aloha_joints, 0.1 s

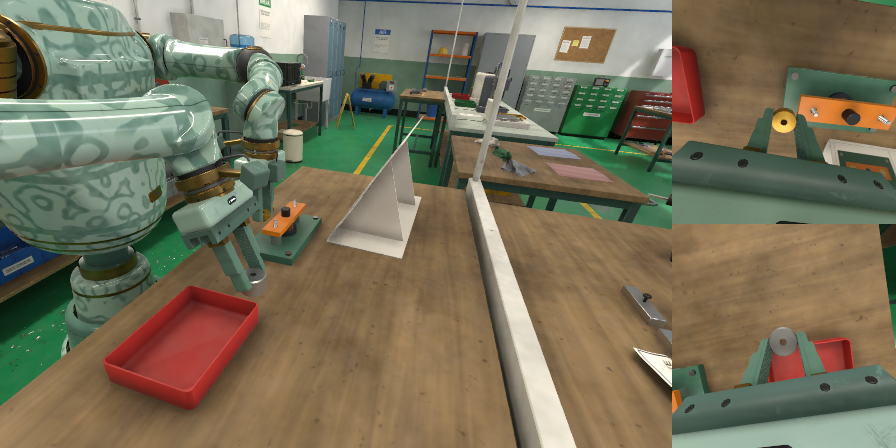R joints 77 76 -79 128 -149 95 42, 435 -353 142, 36 -12 -92, -28 -96 1, 34. L joints 96 -8 -100 78 122 -96 91, 415 -108 121, -1 1 -100, 40 92 0, 29. Torso joints 355. Base. Camera 523 -742 425, 6 89 -46, 100 -4 6
[1.674, -0.134, -1.748, 1.357, 2.124, -1.682, 1.589, 0.26, 1.342, 1.321, -1.379, 2.233, -2.592, 1.664, 0.730, 0.31, 0.355, 0.000, 0.000, 0.000]

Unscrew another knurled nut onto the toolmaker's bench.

[1.590, -0.211, -1.699, 1.287, 2.056, -1.735, 1.196, 0.18, 1.343, 1.321, -1.378, 2.235, -2.593, 1.665, 0.730, 0.00, 0.355, 0.000, 0.000, 0.000]
